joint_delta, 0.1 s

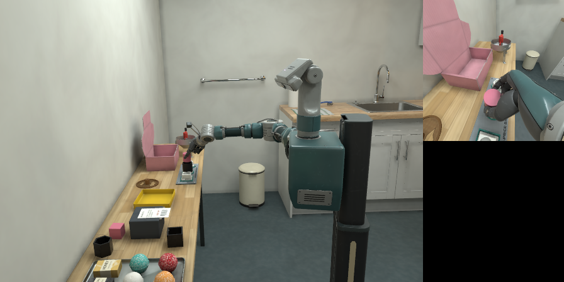R joints 76 71 -79 75 42 -55 114, 653 -572 934, 61 8 -79, 14 -99 1, 26, tips 15 16 124, 15 69 125, 7 45 63, -10 43 56, -22 42 51. Torso joints 629. Base. Camera 109 1133 1501, 22 -94 -27, -97 -22 -4

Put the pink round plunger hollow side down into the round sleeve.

R498495500490499504497485t501508499i501491498m500499500r499499500l500500500 B500500500
